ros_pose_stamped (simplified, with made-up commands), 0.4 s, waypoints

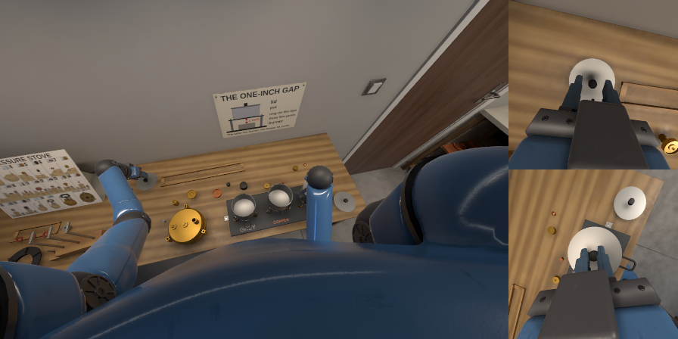R 329 -346 193, 22 -38 -90, -87 -49 0, 18. L 622 480 65, 34 -1 -94, -1 -100 0, 40. Base. Camera 95 -14 859, 48 -11 -87, -22 -98 0
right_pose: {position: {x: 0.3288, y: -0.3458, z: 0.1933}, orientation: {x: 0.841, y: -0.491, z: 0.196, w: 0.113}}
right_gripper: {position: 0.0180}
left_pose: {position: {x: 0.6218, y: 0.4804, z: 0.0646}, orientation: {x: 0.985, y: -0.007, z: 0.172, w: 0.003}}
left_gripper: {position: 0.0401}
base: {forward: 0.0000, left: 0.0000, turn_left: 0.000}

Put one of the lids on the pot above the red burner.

right_pose: {position: {x: 0.3284, y: -0.3478, z: 0.1713}, orientation: {x: 0.841, y: -0.491, z: 0.196, w: 0.113}}
right_gripper: {position: 0.0004}
left_pose: {position: {x: 0.6207, y: 0.4755, z: 0.0496}, orientation: {x: 0.985, y: -0.007, z: 0.172, w: 0.003}}
base: {forward: 0.0000, left: 0.0001, turn_left: 0.000}
